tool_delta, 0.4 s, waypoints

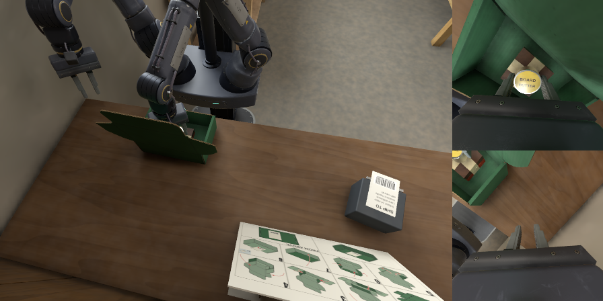R -447 522 484, -6 97 -25, -80 -20 -57, 26. L -197 652 401, 0 100 0, -93 0 -36, 54. Base. Camera 1548, -3 89 45, 100 4 0

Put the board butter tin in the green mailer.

R501499500 L500499509500499499490 B500500500
